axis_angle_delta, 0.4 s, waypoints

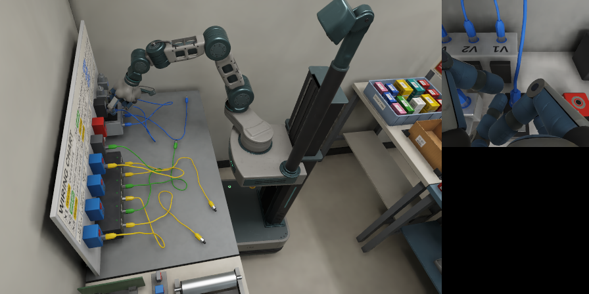R 650 -117 1008, 43 3 -90, 58 76 30, 43, tips 0 -31 128, -24 0 98, 0 30 157, -30 0 157. Base. Camera 415 835 1916, -15 -62 -77, -99 12 10

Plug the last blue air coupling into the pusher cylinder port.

position: -10.9 -5.9 1.0; rotation: 0.09 0.21 -0.97 26.2; gripper: 4.2; thumb: 0.0 0.0 0.0; index: 0.0 0.0 0.0; middle: 0.0 0.0 0.0; ring: 0.0 0.0 0.0
base: 0.0 0.0 0.0
